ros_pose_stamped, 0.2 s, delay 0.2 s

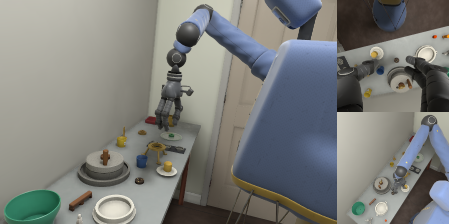R 463 70 298, -1 1 -100, 1 100 1, 69, tips 0 -48 177, 15 43 178, -15 43 178. Base. Camera 27 869 579, 47 -84 -25, -85 -51 11
pose: {position: {x: 0.4633, y: 0.0704, z: 0.2985}, orientation: {x: -0.003, y: -1.000, z: -0.004, w: 0.006}}
gripper: {position: 0.0685}
thumb: {thumb_x: 0.0000, thumb_y: -0.0480, thumb_z: 0.1768}
index: {index_x: 0.0152, index_y: 0.0430, index_z: 0.1781}
middle: {middle_x: -0.0152, middle_y: 0.0430, middle_z: 0.1781}
base: {forward: 0.0000, left: 0.0000, turn_left: 0.000}

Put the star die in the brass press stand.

pose: {position: {x: 0.5087, y: -0.0158, z: 0.2568}, orientation: {x: -0.003, y: -1.000, z: -0.002, w: 0.004}}
gripper: {position: 0.0703}
thumb: {thumb_x: 0.0000, thumb_y: -0.0470, thumb_z: 0.1768}
index: {index_x: 0.0152, index_y: 0.0460, index_z: 0.1781}
middle: {middle_x: -0.0152, middle_y: 0.0460, middle_z: 0.1781}
base: {forward: 0.0000, left: 0.0001, turn_left: 0.000}
